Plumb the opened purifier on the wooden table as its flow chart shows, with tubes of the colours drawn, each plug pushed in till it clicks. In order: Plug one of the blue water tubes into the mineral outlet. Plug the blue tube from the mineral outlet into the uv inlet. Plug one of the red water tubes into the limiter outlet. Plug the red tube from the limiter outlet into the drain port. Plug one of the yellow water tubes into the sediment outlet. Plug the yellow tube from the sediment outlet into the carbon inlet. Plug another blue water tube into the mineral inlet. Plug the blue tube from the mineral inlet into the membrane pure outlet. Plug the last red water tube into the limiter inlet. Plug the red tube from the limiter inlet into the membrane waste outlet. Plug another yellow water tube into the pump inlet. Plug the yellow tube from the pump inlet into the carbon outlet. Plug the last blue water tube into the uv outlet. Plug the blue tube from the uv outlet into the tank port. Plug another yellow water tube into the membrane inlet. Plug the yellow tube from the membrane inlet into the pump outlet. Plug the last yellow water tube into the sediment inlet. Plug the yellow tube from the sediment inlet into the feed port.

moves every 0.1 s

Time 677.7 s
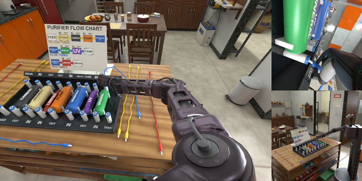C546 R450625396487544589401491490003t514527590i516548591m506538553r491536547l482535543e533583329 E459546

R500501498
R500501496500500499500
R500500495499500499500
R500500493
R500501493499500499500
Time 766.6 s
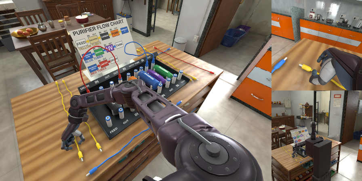C546 R432643301529587460417502444015t514520591i514559591m505537562r491534555l482533550e498581325 E459546

R500504499
hold
hold
hold
R502503494
R505507490
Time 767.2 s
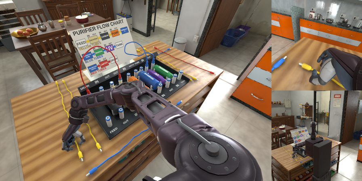C546 R433644301529587461417502444015t514520591i514559591m505537562r491534555l482533550e498582324 E459546

R508511486500501500500
R509512486
R507512488
R505511492
R503509495
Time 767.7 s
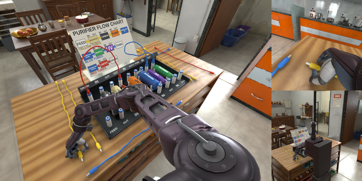C546 R436651295528587460417502444015t514520591i514559591m505537562r491534555l482533550e502585324 E459546

R501506496
R500503497
hold
Rt500504500i500495500
hold
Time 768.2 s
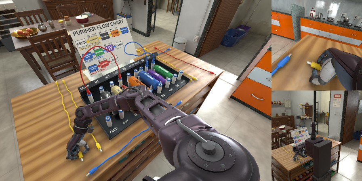C546 R437652295528587460417502444014t514521591i514559591m505537561r491534555l482533550e502586324 E459546

Rt500504500
Ri500495500
Rt500502500
Rt500502500i500495500
Rt500502500i500495500
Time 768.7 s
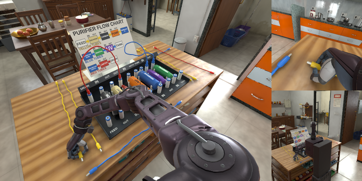C546 R437652295528587460417502444006t514525591i515552592m505536561r491534555l482533550e502586324 E459546

Rt500503500i500499500
Rt501503498i501496498
R501501499t501511494i502489493m500500499r500500498l500500499
Rt502517489i504482488m500500497l501500498
Rt502519489i504482488r500500497
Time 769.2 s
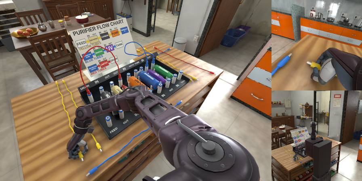C546 R437652295528587460417502444003t515527590i515549591m505537560r491534554l482533549e502586324 E459546

R500500499i504482488m500500497l501500498
R500497499m500500497r500500498l500500498
R500493499t502519489i504481488r500500498
R500486499m500500497r500500498l500500498e501489506
R499481498
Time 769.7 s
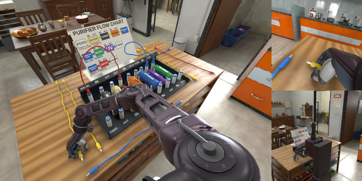C546 R437649295528587460417502444002t515528590i515549592m505537555r492533551l482533546e502584325 E459546

R499480499r500500498l500501498
R500483499m500501498r500501498
R500490499
hold
Ri504481486r500501499l500501499
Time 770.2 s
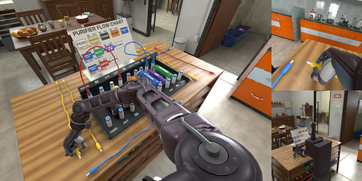C546 R437643295528587460417502444003t515528590i515549592m505538553r492534549l482534544e503581327 E459546

hold
R500499499
R500495500501500501500
R501490501501500503500r500501499l500500499
R502483503502499505500
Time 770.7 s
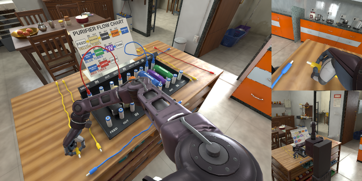C546 R437641295527588461417501444003t515528590i516549592m505538552r492535548l482535543e505580328 E459546

R502475505504498508500
R502468507506497511500
R503464508507496514500e521479511
R503462508508496515500e522479510
R503463508509496515500e523481508
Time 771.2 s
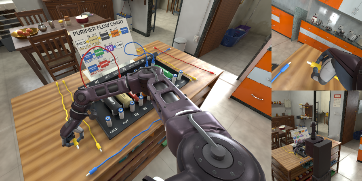C546 R438626300509595472421490439003t515528590i516549592m505538552r492536547l481535542e514571333 E459546

R503463508510496516500e523482507
R503464508510496515500e521481506
R503464507511496514500
R503465507512496514500
R503465507513496513500
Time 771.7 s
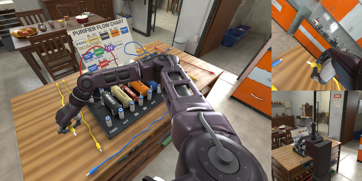C546 R438606305484598491430482431003t515528590i516549592m505538552r492536547l481535542e525561335 E459546

R503465508514497512500
R503464508515497512500
R503465507515497511500
R503465507516497510500e513481500
R502466507516497509500e512479499
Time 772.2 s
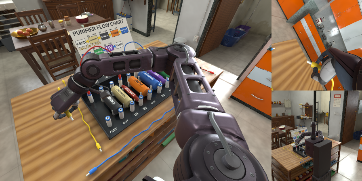C546 R439588311464592515437488423002t514528590i516549592m505538552r492536547l481535542e533552336 E459546

R502466507517497509500
R503466507517497508500
R503465508518497507500
R503466508518498506500
R502467507518498505500
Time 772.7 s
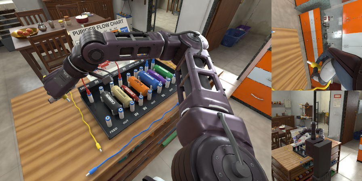C546 R441570316451577540442504419002t514528590i516549592m505538552r492536547l481535542e537543335 E459546

R502468506518498504500
R502470506517498503500
R502473505515498503500
R501477504513499502500
R501480504512499501500e501487497
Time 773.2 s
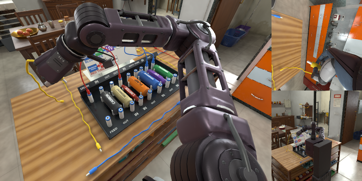C546 R442555320445560558443524421002t514528590i516549592m505538552r492536547l481535542e538536334 E459546

R500483503510499500500
R500485502509499500500
R501485502508500500500
R501486503508500500500
R501486502508499500500
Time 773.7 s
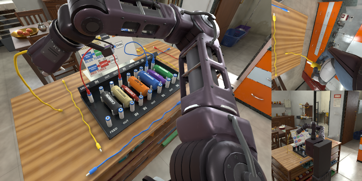C546 R442546323444550566444536425002t514528590i516549592m505538552r492536547l481535542e537531332 E459546

R500486502508499500500
R500486502508500500500
R501486502508500499500
R501486502507499499500t504519488
R501486502506499499500
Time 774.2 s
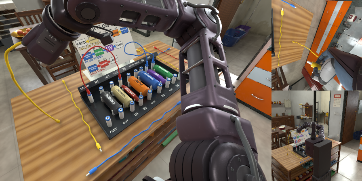C546 R443539325443541572446547430002t514528590i516549592m505538552r492536547l481535542e537528331 E459546

R501486502506500500500
R500485502505500500500
R500485502504500500500
R500486503504500499500
R501486503
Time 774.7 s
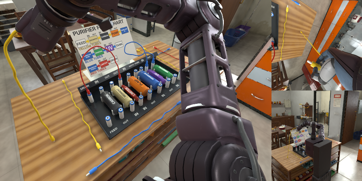C546 R443531327444535575447553434002t515528590i516549592m505538552r492536547l481535542e536524330 E459546

R501485502502500500500
R501485502e502492497
R501483503
R501481504
R501481504
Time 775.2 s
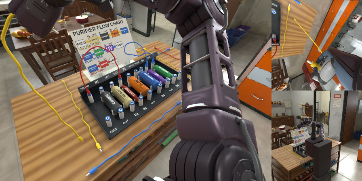C546 R444523329443534575447555435002t515528590i516549592m505538552r492536547l481535542e536521329 E459546

R500482504e501490495
R500483503e503487493
R501487501e502491495
R501491500e501496498
hold
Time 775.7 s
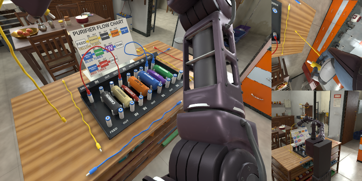C546 R444516331444534575447555435002t515528590i516549592m505538552r492536547l481535542e536516327 E459546

hold
hold
hold
hold
hold
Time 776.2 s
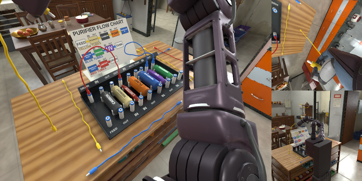C546 R444516332444534575447555435002t515528590i516549592m505538552r492536547l481535542e536516327 E459546

hold
hold
hold
hold
hold
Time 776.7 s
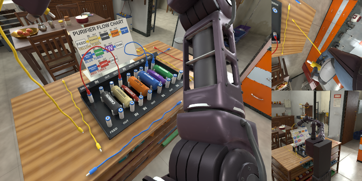C546 R444516332444534575447555435002t515528590i516549592m505538552r492536547l481535542e536516327 E459546

hold
hold
hold
hold
hold
